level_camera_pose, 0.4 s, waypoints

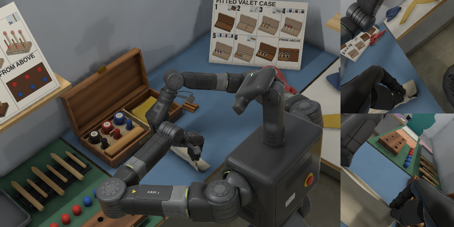R -104 1420 1375, 1 100 0, -68 0 -73, 0, tips 15 36 125, 24 47 125, 7 48 126, -10 43 56, -22 42 51. L 24 1421 1249, 0 100 0, -68 0 -73, 0, tips 14 -39 125, 26 -47 125, 6 -50 126, -10 -43 56, -22 -42 51. Base. Camera 1496, -3 69 72, 100 5 0
R474855594501600500432500427000t500500500i500500500m500500500r500500500l500500500 L506855562500600500432500427000t500500500i500500500m500500500r500500500l500500500 B500500500

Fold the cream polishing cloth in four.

R468863587500600500432500427000t504532485i495487494m497485491 L500863555499600500432500427001t504468485i492512494m498516490r499500500
